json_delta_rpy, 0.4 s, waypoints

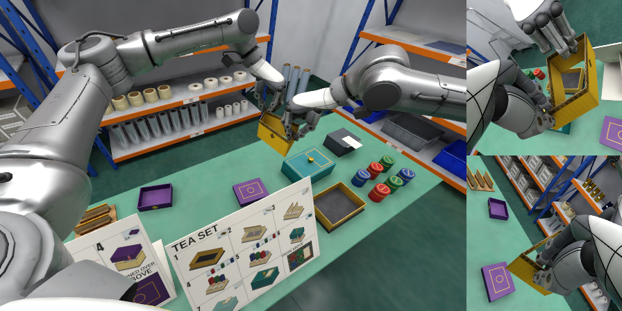R 582 3 360, 3 7 -100, 16 98 7, 0, tips 17 42 134, 26 55 135, 7 54 134, -11 46 60. L 677 100 362, 1 -1 -100, 6 100 0, 0, tips 17 -43 134, 26 -56 136, 8 -56 135, -11 -46 60. Base. Head 19 46. Camera 134 26 710, 66 23 -72, 33 -95 0

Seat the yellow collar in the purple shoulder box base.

{"right": {"position": {"x": 9.9, "y": 79.2, "z": -38.6}, "rotation": {"roll": -0.1, "pitch": -0.3, "yaw": 4.9}, "thumb": {"thumb_x": -2.9, "thumb_y": 18.4, "thumb_z": -7.1}, "index": {"index_x": -3.0, "index_y": -8.8, "index_z": -3.6}, "middle": {"middle_x": -0.5, "middle_y": -5.7, "middle_z": -2.9}, "ring": {"ring_x": 0.0, "ring_y": -0.5, "ring_z": 0.5}}, "left": {"position": {"x": -27.1, "y": 84.9, "z": -38.7}, "rotation": {"roll": 0.2, "pitch": 0.6, "yaw": -5.3}, "thumb": {"thumb_x": 0.6, "thumb_y": -19.4, "thumb_z": -8.1}, "index": {"index_x": -1.9, "index_y": 8.7, "index_z": -3.7}, "middle": {"middle_x": -1.8, "middle_y": 8.7, "middle_z": -4.9}, "ring": {"ring_x": 0.0, "ring_y": 0.2, "ring_z": 0.3}}, "head": {"pan": -0.1, "tilt": 0.0}}
